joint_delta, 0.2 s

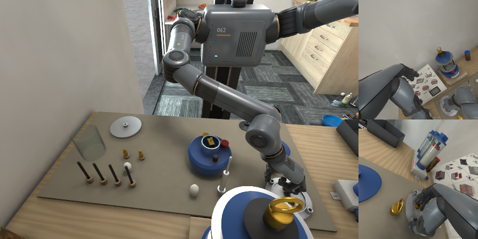R joints 75 23 -77 70 85 -43 -9, 639 112 32, 1 -1 -100, 38 92 0, 47, tips 17 15 123, 26 79 124, 6 79 124, -13 41 58. L joints 108 57 -57 66 -100 96 -148, 611 120 500, 0 0 -100, -100 0 0, 96, tips 17 13 122, 29 -106 123, 6 -107 125, -18 -107 121. Torso joints 652. Base. Camera 952 -176 562, -75 -7 -66, -8 100 -2

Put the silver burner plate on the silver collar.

R506508504514499492509485t502524495i499487498m500487497r500500499 L500500500501500500501500 B500500500
